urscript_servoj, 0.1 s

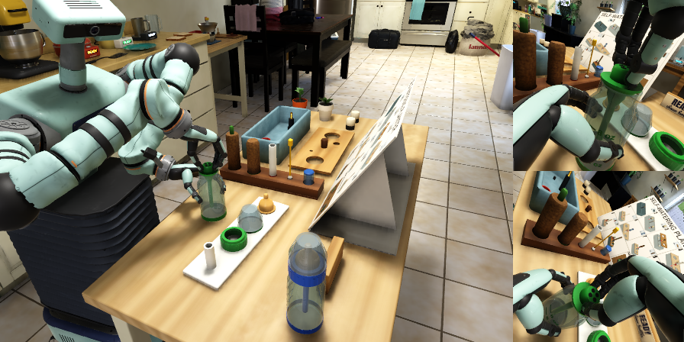R joints 95 66 -48 113 109 -89 55, 539 -108 942, 0 0 -100, 76 65 0, 17, tips 14 25 104, 19 57 105, 4 54 104. L joints 136 12 -109 102 -162 111 -9, 535 -104 861, 74 -45 -50, -52 -85 0, 53, tips 13 -8 105, 18 -73 105, 4 -73 105. Torso joints 96. Base. Camera 875 -727 1331, -29 81 -51, 95 31 -4
servoj([1.6531, 1.1588, -0.8326, 1.9713, 1.9055, -1.5549, 0.9610]) # right
rq_move(200) # right
set_thumb([0.014, 0.025, 0.104]) # right
set_index([0.019, 0.057, 0.105]) # right
set_middle([0.004, 0.054, 0.104]) # right
servoj([2.3815, 0.2065, -1.9104, 1.7847, -2.8250, 1.9452, -0.1576]) # left
rq_move(87) # left
set_thumb([0.013, -0.008, 0.105]) # left
set_index([0.018, -0.073, 0.105]) # left
set_middle([0.004, -0.073, 0.105]) # left
set_torso([0.096])
set_base([0.000, 0.000, 0.0000])

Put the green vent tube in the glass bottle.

servoj([1.6410, 1.1571, -0.8343, 1.9763, 1.8910, -1.5459, 0.9592]) # right
rq_move(247) # right
set_thumb([0.018, 0.047, 0.094]) # right
set_index([0.017, 0.038, 0.098]) # right
set_middle([0.004, 0.049, 0.102]) # right
servoj([2.3789, 0.2072, -1.9100, 1.7827, -2.8240, 1.9424, -0.1585]) # left
rq_move(134) # left
set_thumb([0.017, -0.055, 0.087]) # left
set_index([0.017, -0.041, 0.099]) # left
set_middle([0.003, -0.056, 0.102]) # left
set_base([0.000, 0.000, 0.0001])
